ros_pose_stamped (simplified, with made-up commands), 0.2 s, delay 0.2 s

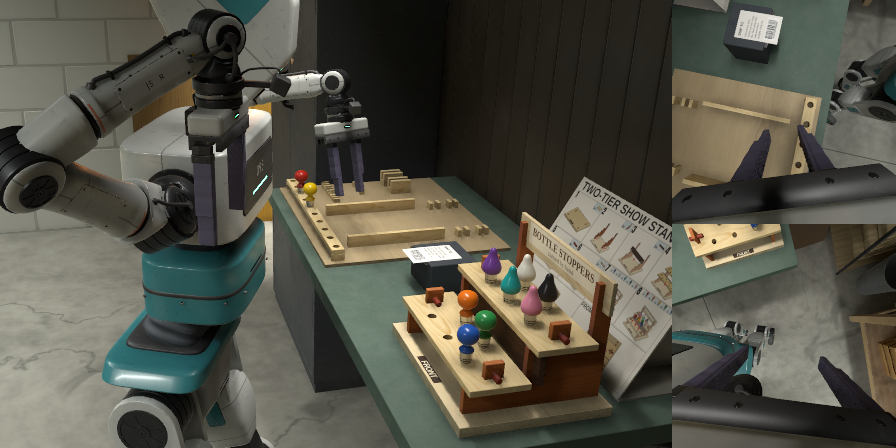R 179 -320 372, 0 0 -100, 0 -100 0, 128. L 248 464 152, 18 -18 -97, -71 -70 0, 50. Base. Camera 504 -1325 786, -15 92 -37, 99 17 2
right_pose: {position: {x: 0.1793, y: -0.3197, z: 0.3716}, orientation: {x: -1.000, y: 0.001, z: 0.000, w: 0.001}}
right_gripper: {position: 0.1280}
left_pose: {position: {x: 0.2483, y: 0.4640, z: 0.1523}, orientation: {x: 0.915, y: -0.382, z: 0.120, w: 0.051}}
left_gripper: {position: 0.0499}
base: {forward: 0.0000, left: 0.0000, turn_left: 0.000}

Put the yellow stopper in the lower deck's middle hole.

right_pose: {position: {x: 0.1794, y: -0.3197, z: 0.3716}, orientation: {x: -1.000, y: 0.001, z: 0.000, w: 0.000}}
left_pose: {position: {x: 0.1869, y: 0.5451, z: 0.1469}, orientation: {x: 0.879, y: -0.459, z: 0.114, w: 0.061}}
